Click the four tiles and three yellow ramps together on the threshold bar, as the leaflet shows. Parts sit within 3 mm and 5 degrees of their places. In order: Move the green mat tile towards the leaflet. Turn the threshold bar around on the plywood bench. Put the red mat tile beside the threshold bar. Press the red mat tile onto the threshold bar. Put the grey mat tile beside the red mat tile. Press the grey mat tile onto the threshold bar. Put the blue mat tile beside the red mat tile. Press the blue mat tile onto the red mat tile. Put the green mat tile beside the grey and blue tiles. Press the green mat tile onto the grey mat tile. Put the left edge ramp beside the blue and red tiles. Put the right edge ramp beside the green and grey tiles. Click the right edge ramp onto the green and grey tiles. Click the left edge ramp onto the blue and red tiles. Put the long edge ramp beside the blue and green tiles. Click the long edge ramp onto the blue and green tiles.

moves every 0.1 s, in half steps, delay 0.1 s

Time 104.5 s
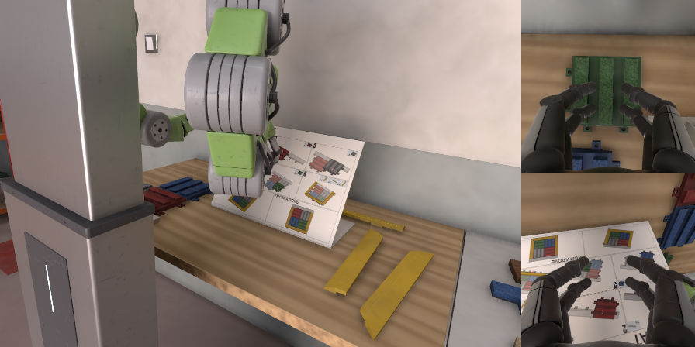C518 R501566479503593535421481558054t519465647i518535646m482535646r482465646e493544390 L480595563519593531583502444035t518526647i518475646m482474646r482526646e428544478

L504506511473500516500
L502506510472500518500
L502508510473500516500
L502508510475500515500
L501514507479500512500
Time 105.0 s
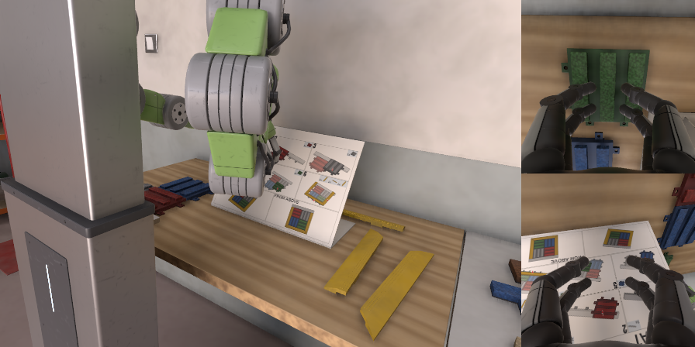C518 R501566479503593535421481558054t519465647i518535646m482535646r482465646e493544390 L481598565506599509583500444035t518526647i518475646m482474646r482526646e438533495

L503516504485500508500
L500518500
L499518497499500502500
L499518497
L499516497
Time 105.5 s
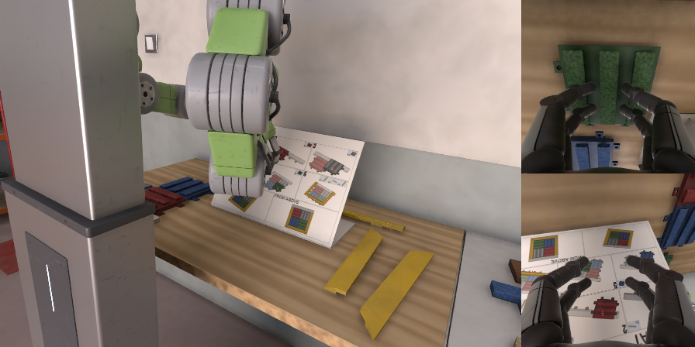C518 R501566479503593535420481558054t519465647i518535646m482535646r482465646e493544390 L481603566499600500583500444035t518526647i518475646m482474646r482526646e442530500

L500514500
L500512500
hold
hold
Lt500501500
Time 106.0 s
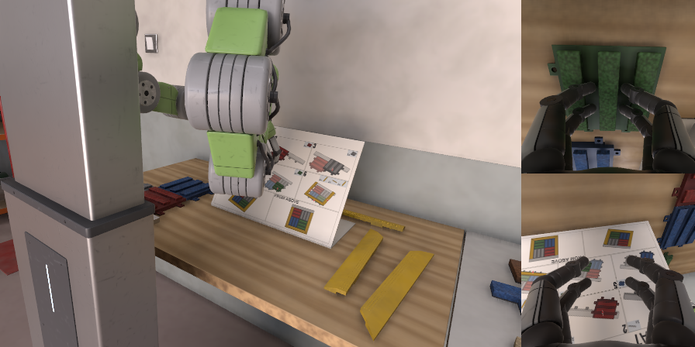C518 R501566479503593535421481558054t519465647i518535646m482535646r482465646e493544390 L481605566500600500583500444035t518525647i518474646m482474646r482526646e442530501

Lt500495500i500504500m500504500r500496500
hold
Lm500504500
Lt500495500i500504500m500504500r500496500
Lt500494499i500499500m500504500r500496500
Li500499500m500501500r500496500
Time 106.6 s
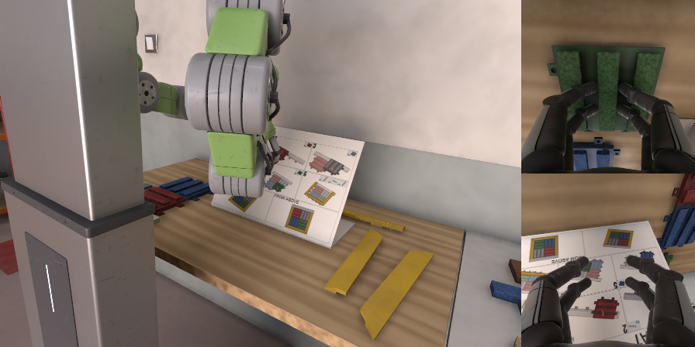C518 R501566479503593535421481558054t519465647i518535646m482535646r482465646e493544390 L481605566500600500583500444027t518521647i518478646m482478647r482521646e442531501

L497504496t500498500i500502500m500501500r500499500
Lt500495498i500509498m500508498r500492498
Lt500491496i500515495m500515495r500487495
Lt500488495i500517494m500518493r500483493
L497500496m500517494r500484494
L497494496i500515495
L496488498
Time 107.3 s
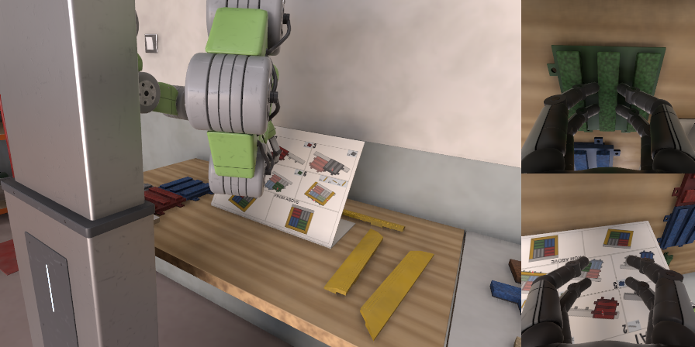C518 R501566479503593535421481558054t519465647i518535646m482535646r482465646e493544390 L481605566500600500583500444024t518519646i518479646m482480646r482520646e442531500

L498480499
L501480498
L501484498
L501488498e501502503
hold
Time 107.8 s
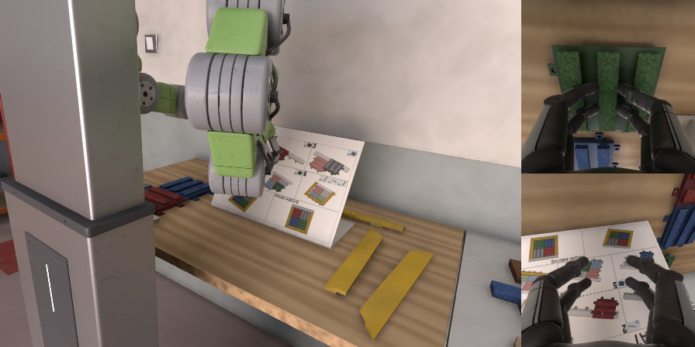C518 R501566479503593535420481558054t519465647i518535646m482535646r482465646e493544390 L481602566500600500583500444024t518519646i518479646m482480646r482520646e442530500

hold
L498496499
hold
hold
hold
L499484497
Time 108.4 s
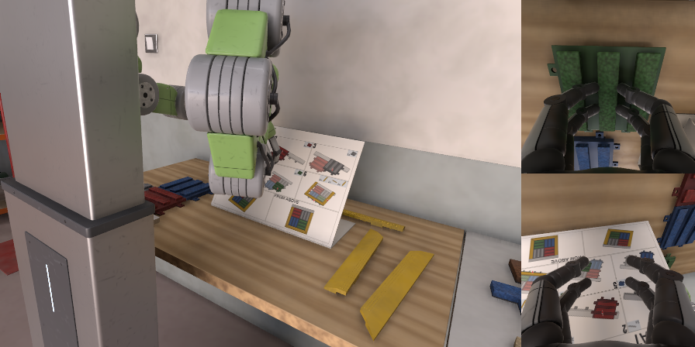C518 R501566479503593535421481558054t519465647i518535646m482535646r482465646e493545390 L481602566500600500583500444024t518519646i518479646m482480646r482520646e441530500

L495468497500504500500
L479452493500512500500
L461446489500524500500
L438456486500538500500
L420474482500550500500
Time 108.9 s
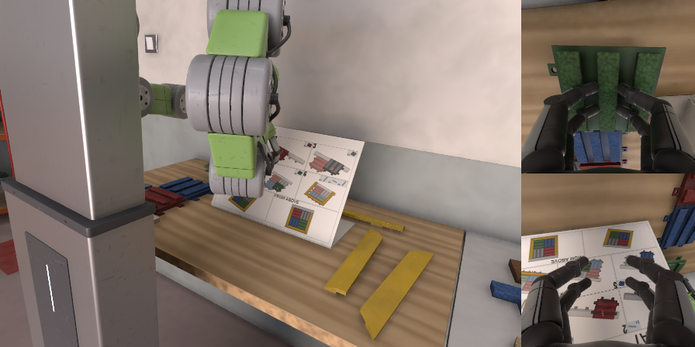C518 R501566479503593535421481558054t519465647i518535646m482535646r482465646e493545390 L473591564500600501572500431024t518519646i518479646m482480646r482520646e436530496

L412490481497556501500
L409496482497556501500
L409498482499556502500
L409498482499556502500
L410498480499558502500
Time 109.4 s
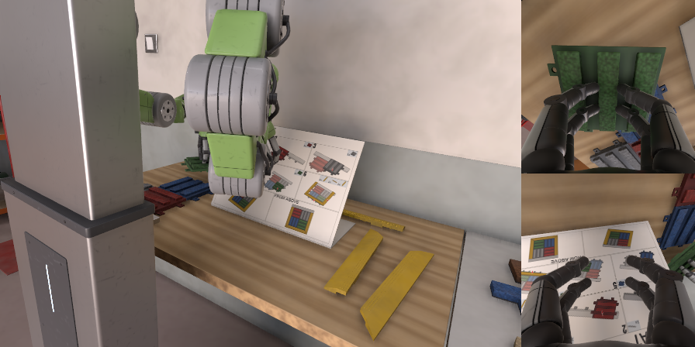C518 R501566479503593535421481558054t519465647i518535646m482535646r482465646e493545390 L447590560500600500523500403024t518519646i518479646m482480646r482520646e424536487

L410498480499558502500
L410498480500556500500
L410498480500556500500
L412500481499556502500
L415500483499554502500
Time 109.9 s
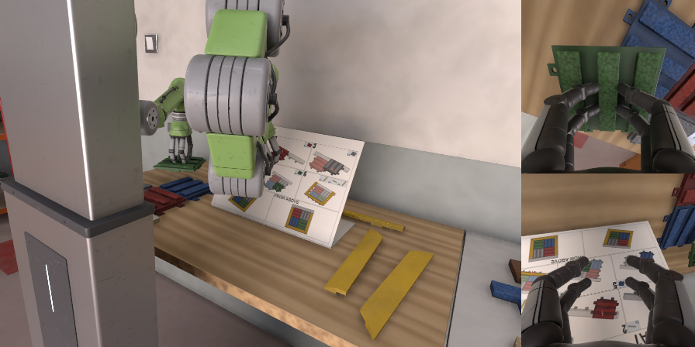C518 R501566479503593535420481558054t519465647i518535646m482535646r482465646e493545390 L423591555501600500471501404024t518519646i518479646m482480646r482520646e415541480

L424508484499548502500
L432516484499542502500
L450528488499530502500
L468536492501520503500
L485532495502510501500
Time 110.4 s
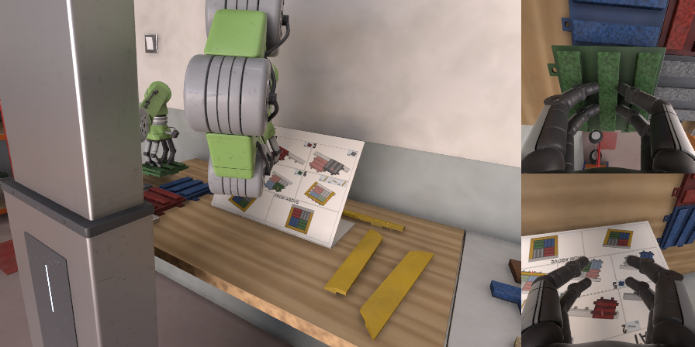C518 R501566479503593535420481558054t519465647i518535646m482535646r482465646e493545390 L410597553500600500445500416024t518519646i518479646m482480646r482520646e411546477

L495520496500504500500
L500508496
hold
L501498498502500501500
hold
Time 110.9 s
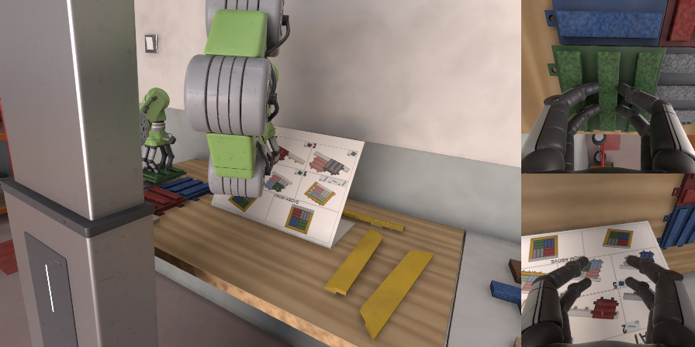C518 R501566479503593535420481558054t519465647i518535646m482535646r482465646e493545390 L409600553500600500443500418024t518519646i518479646m482480646r482520646e411547476

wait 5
L502496496t500490497i500516495
hold
hold
hold
Re500490496 L499504497e501492498
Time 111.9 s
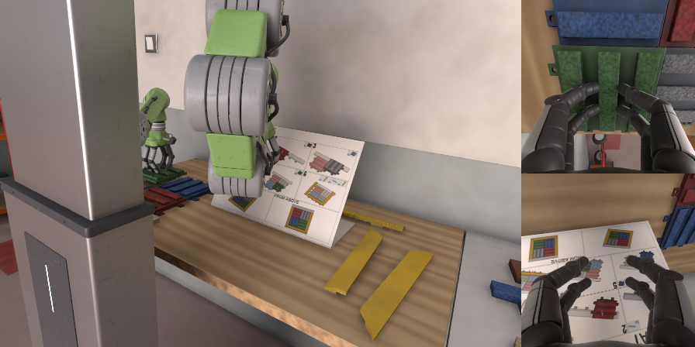C518 R501566479503593535420481558054t519465647i518535646m482535646r482465646e493545390 L409600553500600500443500417024t518520646i518480646m482480646r482520646e411547476

L500510496
L500514496
L502512496
L501506498
L502506496
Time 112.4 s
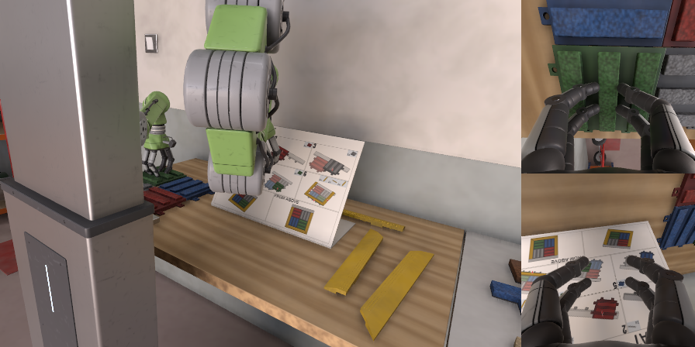C518 R501566479503593535420481558054t519465647i518535646m482535646r482465646e493543389 L410603552500600500444500417024t518520646i518480646m482480646r482520646e411547475

L502506496
L501504498
L499504497
L499504497t500492497i500512496m500512496r500488496
Lt500497499i500504499m500504499r500496499
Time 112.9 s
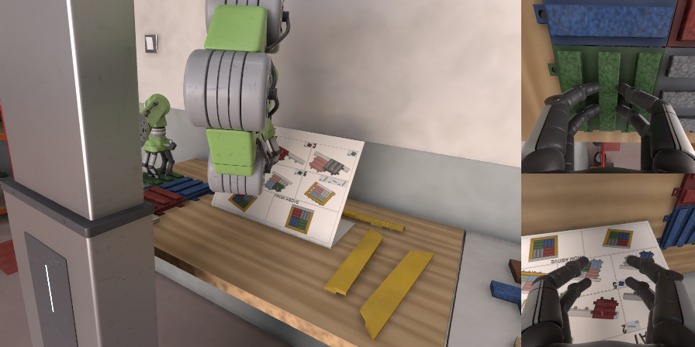C518 R501566479503593535420481558054t519465647i518535646m482535646r482465646e493543389 L409605552500600500443500417024t518520646i518480646m482480646r482520646e411548475

Lt500501500i500499500m500499500r500501500
Lt500502500i500499500m500499500r500501500
Lt500502500i500498500m500498500r500502500
Lt500503500i500498500m500498500r500502500
Lt500503500i500496500m500497500r500503500
Lt500504500m500497500r500503500
Li500496500m500497500r500503500
L500494496t500503501m500497500r500503500
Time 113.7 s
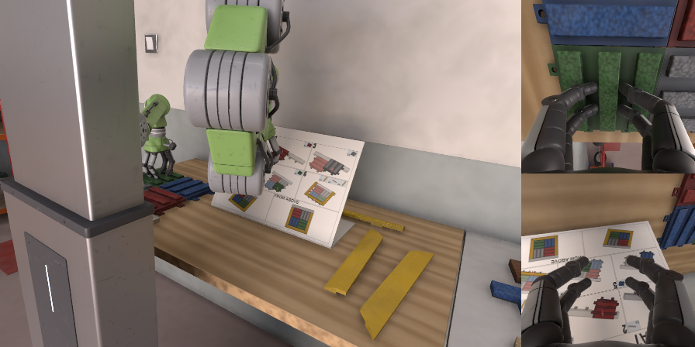C518 R501566479503593535420481558054t519465647i518535646m482535646r482465646e493543389 L410605552500600500444500417032t518524646i518476646m482476646r482523646e411548475

L500486496t500506501i500494501m500495500r500506500
L501480498t500509500i500491500m500490500r500510500
L501480498t500513500i500487501m500486501r500514501
L499480497t500515500i500484500m500483501r500517501
L497480496t500515500i500484500m500484500r500516500
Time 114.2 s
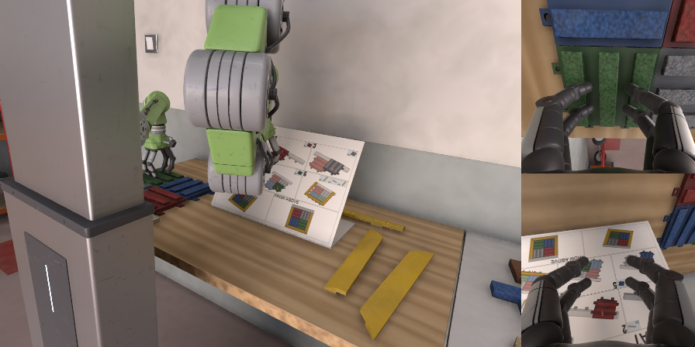C518 R501566479503593535420481558054t519465647i518535646m482535646r482465646e493543389 L410602552500600500443500418055t518536647i518465647m482464647r482535646e411546475

L495480491i500489500m500490500
L492478485
L487478476m500498500r500502500
L481482469500498500500
L479488468
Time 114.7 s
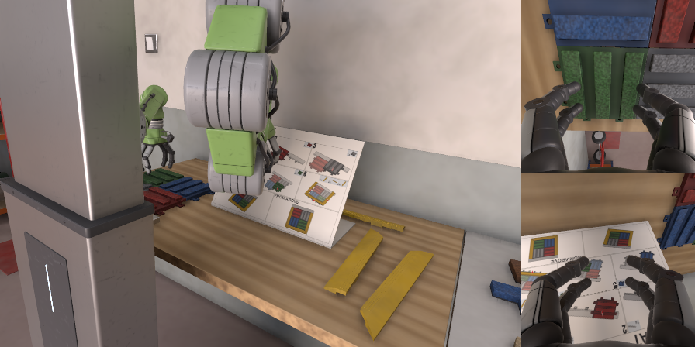C518 R501566479503593535420481558054t519465647i518535646m482535646r482465646e493543389 L407596548500600501444501417081t518548647i518452647m482452647r482548646e411545471

L480494471
L485496475497500501500
L487498476
L489498482
L492500485
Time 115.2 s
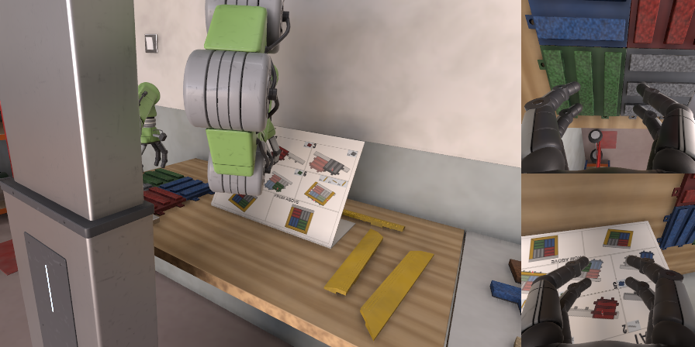C518 R501566479503593535420481558054t519465647i518535646m482535646r482465646e493543389 L403595542500600500444500417081t518548647i518452647m482452647r482548646e410545466

L494500489
L495500491
hold
hold
hold
